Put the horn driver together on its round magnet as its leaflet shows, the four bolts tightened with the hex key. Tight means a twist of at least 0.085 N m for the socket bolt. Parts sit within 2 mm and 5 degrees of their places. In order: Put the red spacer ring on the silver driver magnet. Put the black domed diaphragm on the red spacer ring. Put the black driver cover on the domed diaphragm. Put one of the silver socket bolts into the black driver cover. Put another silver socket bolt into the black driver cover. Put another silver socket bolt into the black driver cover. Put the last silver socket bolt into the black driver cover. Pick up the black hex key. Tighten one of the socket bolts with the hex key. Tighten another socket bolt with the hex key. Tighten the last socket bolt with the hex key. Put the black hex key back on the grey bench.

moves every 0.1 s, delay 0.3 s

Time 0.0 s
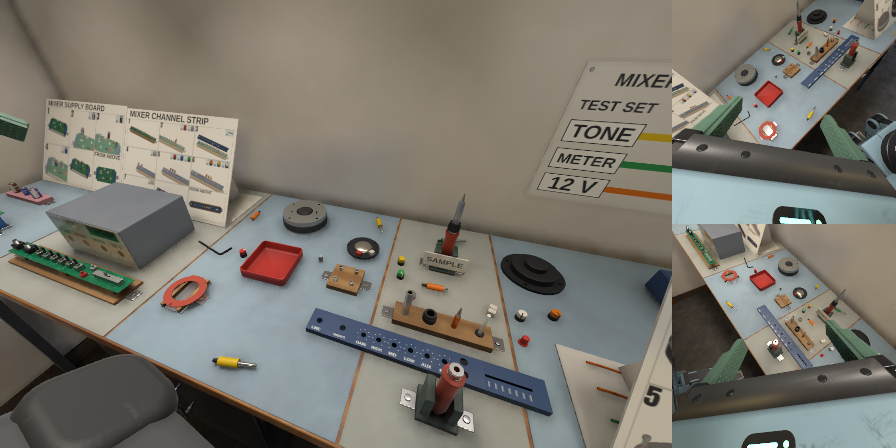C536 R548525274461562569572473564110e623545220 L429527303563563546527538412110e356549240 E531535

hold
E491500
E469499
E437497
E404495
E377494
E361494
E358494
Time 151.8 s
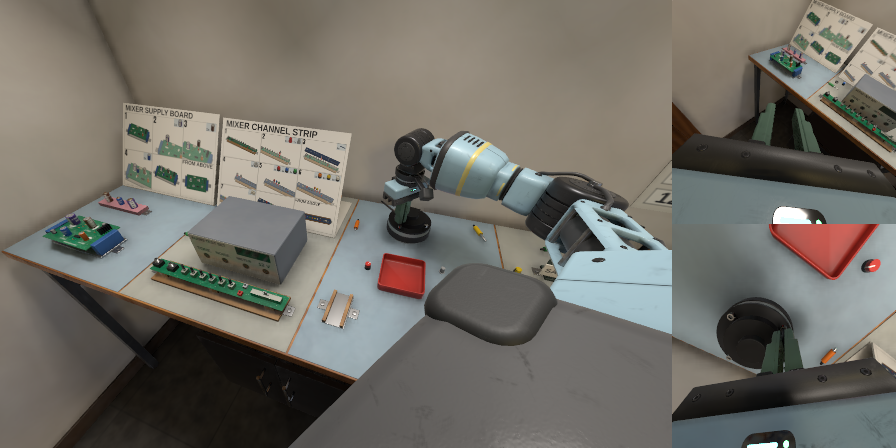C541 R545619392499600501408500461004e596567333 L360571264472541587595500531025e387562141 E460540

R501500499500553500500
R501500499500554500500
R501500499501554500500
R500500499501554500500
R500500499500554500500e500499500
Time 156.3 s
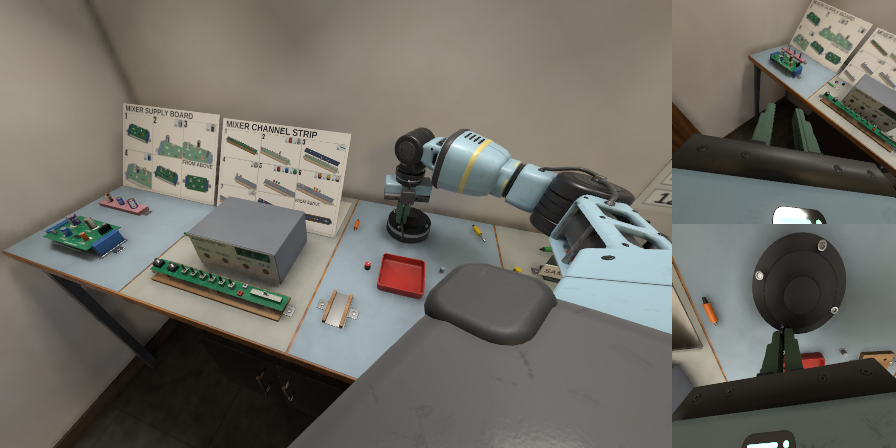C541 R545618391500600500600500493004e597565333 L359572264472541587595500531025e387562141 E460540

hold
hold
R499500500501522500500
R499500500501544500500
R499500500500551500500
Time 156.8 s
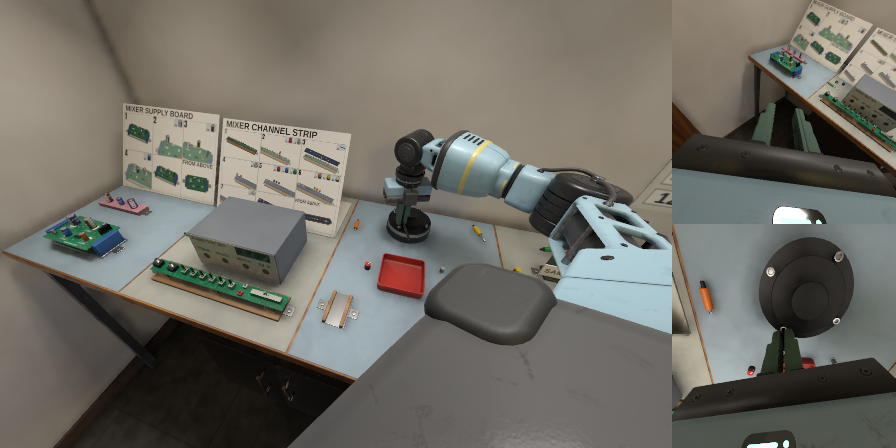C541 R545619391500600499600500504004e596565333 L359572264472541587595500531025e387562141 E460540

R499500500500551500500e499499501
R499500500500552500500
R499500500501552500500
R499500501501552500500
R499500501500552500500
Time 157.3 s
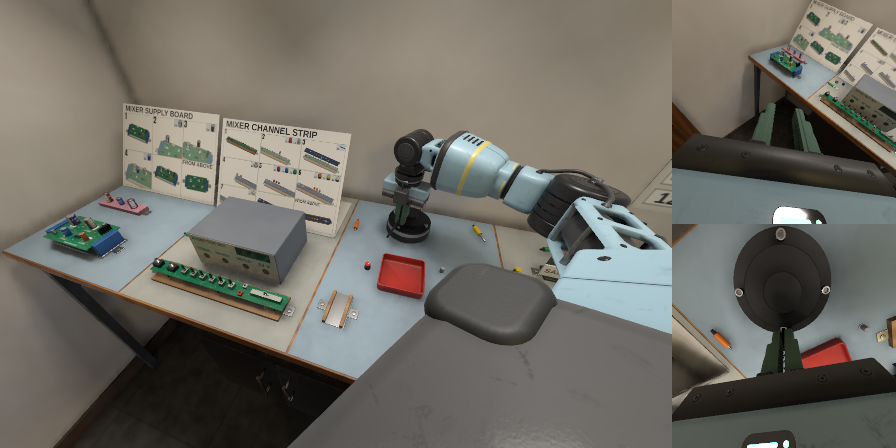C541 R545619391500600499584500445004e596565333 L359572264472541587595500531025e387562141 E460540

R500500501500552501500
R500500501501551501500
R500500501501552500500e501500499
R500500501500552500500
R501500501500552500500
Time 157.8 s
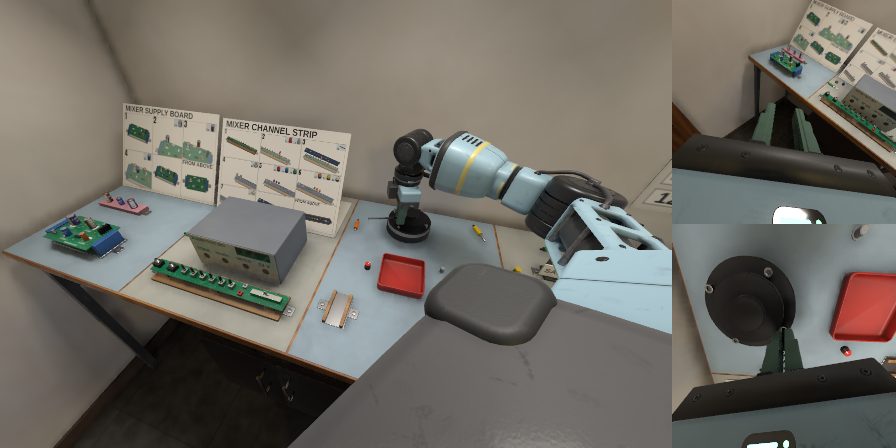C541 R545619392499600500490500401004e596566333 L360571264472541587595500531025e387562141 E460540

R501500500501552500500
R501500500501552500500
R501500500500552500500e500499500
R501500500500552500500
R501500500501552500500
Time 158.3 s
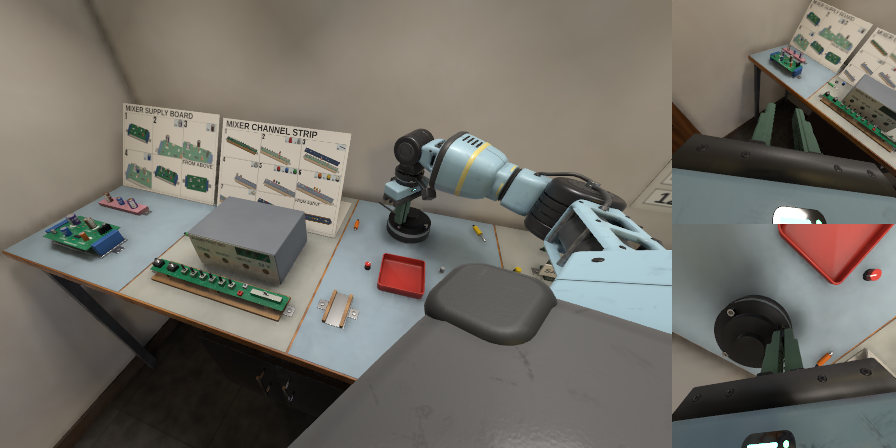C541 R545619392500600501412500453004e596567333 L360571264472541587595500531025e387562141 E460540

R501500499501552500500
R501500499501552500500
R501500499501552500500
R501500499500548500500e500500500
R500500499500530500500
